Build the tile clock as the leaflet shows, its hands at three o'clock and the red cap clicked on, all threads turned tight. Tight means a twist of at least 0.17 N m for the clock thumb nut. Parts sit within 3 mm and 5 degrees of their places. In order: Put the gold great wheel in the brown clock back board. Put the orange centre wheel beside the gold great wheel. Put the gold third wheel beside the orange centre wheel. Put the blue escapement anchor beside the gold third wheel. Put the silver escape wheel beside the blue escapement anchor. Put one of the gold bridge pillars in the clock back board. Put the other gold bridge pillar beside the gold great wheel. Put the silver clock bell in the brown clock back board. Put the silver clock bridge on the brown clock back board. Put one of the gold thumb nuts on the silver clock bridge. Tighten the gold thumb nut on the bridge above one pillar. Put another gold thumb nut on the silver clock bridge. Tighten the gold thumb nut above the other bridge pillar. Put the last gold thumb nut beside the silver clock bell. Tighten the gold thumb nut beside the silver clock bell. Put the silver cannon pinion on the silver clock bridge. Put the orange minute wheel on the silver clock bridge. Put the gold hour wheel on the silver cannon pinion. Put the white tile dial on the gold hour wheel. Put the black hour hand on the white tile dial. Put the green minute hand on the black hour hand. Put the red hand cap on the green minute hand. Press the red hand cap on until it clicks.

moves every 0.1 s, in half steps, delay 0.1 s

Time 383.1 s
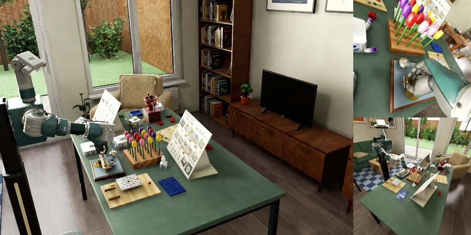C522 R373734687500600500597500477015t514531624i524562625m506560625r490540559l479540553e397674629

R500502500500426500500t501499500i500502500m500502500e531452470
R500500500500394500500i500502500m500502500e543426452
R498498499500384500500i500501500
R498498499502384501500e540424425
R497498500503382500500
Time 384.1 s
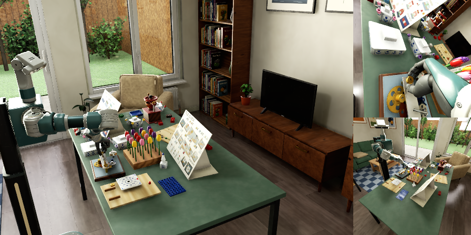C522 R374735687501600500524500597020t515529624i524565626m506563625r490540563l479539557e409645605

R497502500499572502500t501511497i499495498m500496498r500500497l500500498
R497500500499604502500t501514496i499494498m500494498e489574541
R499500502498616499500r500500497l501501497e479572568
R499498504498618499500t502511497i499494499r500500497
R500498503498618499500l501501498e464570577
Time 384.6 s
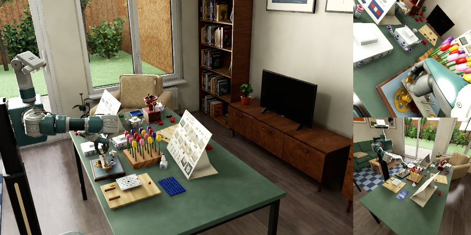C522 R373735687499600500574501567015t514533623i524563625m506561624r491540562l479539556e407657613

R502500501498618499500r500500497l500500498
R502500501497618498500t503513496l500500498e454570563
R500498500497588498500i499496499r499501497l500500498
R500498500497544498500
Rl500501498
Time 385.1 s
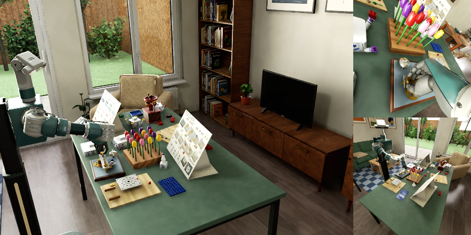C522 R373735687500600500597500477015t514532624i523562625m506561624r490540558l479540553e397674629

hold
Rt503512497m500497499r500501499
Rt502506498i500498499m500499499
R503500500500498500500t499500500i500501500m500501500r500500501l500499501
R502500501500470500500t500499500r500499501
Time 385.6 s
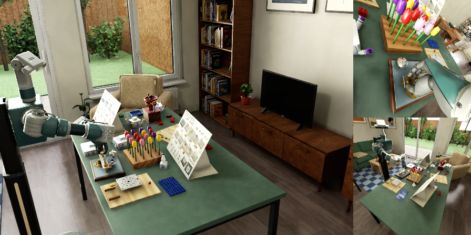C522 R373735687500600500596500472016t514531624i523563625m506561624r490542557l478541551e396675629

R502500501501426498500t500499500i500502500m500502500l500500501e532452468
R500500500501394498500i500502500m500502500
R498498499502384501500i500501500e544426433
R498498499502384501500e541424424
R498498499502384501500
